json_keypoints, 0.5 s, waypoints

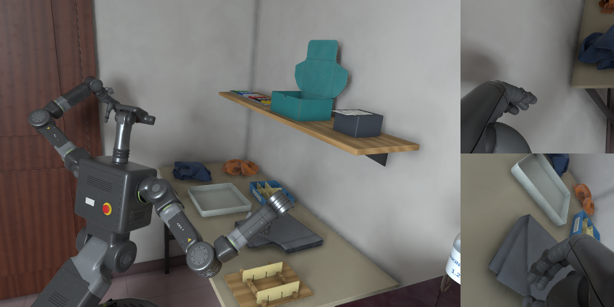R 234 -588 904, 23 -5 -97, 60 80 10, 13, tips 15 33 124, 23 61 126, 6 61 125, -10 40 66, -21 39 59. L 407 418 1163, 0 0 -100, -100 0 0, 96, tips 15 12 123, 21 -106 124, 4 -106 125, -13 -107 122, -28 -104 102. Base. Camera -795 -1004 1566, 83 47 -31, 51 -86 5
{"right": {"points": [206.9, -582.2, 1020.9, 224.5, -600.9, 902.6, 243.9, -575.0, 905.9], "thumb": [14.9, 33.3, 124.0], "index": [23.3, 60.8, 125.9], "middle": [6.3, 61.0, 125.1], "ring": [-9.8, 39.9, 65.8], "little": [-21.5, 38.8, 59.4]}, "left": {"points": [407.0, 418.8, 1283.3, 349.4, 418.5, 1163.1, 465.4, 418.3, 1163.5], "thumb": [15.0, 12.0, 123.1], "index": [21.1, -105.7, 124.2], "middle": [4.0, -106.2, 125.3], "ring": [-12.6, -106.9, 121.5], "little": [-28.2, -104.4, 102.2]}, "base": [0.0, 0.0, 0.000]}

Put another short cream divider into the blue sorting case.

{"right": {"points": [74.8, -641.5, 1009.9, 89.9, -656.9, 890.7, 108.9, -630.4, 894.2], "thumb": [14.9, 33.2, 124.0], "index": [23.4, 61.3, 125.2], "middle": [6.3, 61.1, 125.1], "ring": [-9.8, 39.9, 66.0], "little": [-21.2, 38.6, 59.7]}, "left": {"points": [405.6, 418.8, 1284.0, 348.2, 418.5, 1163.7, 464.2, 418.4, 1164.3]}, "base": [-0.1, -0.2, 0.000]}
